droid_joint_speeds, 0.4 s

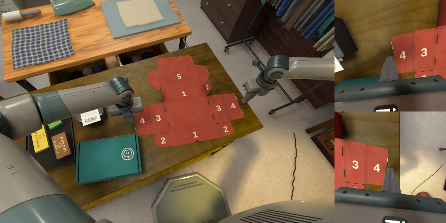R joints 69 52 -99 106 -112 69 -120, 528 -304 40, 0 0 -100, -1 -100 0, 0. L joints 77 47 -111 106 71 -63 65, 532 275 40, 0 0 -100, 0 -100 0, 0. Torso joints 867. Base. Camera 214 212 781, 40 -14 -91, -21 -98 5

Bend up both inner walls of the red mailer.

[-0.08, -0.07, -0.01, -0.07, -0.07, -0.05, 0.03, 1.00, -0.09, -0.06, 0.00, -0.08, -0.06, 0.05, 0.02, 1.00, 0.001, 0.000, 0.000, 0.000]
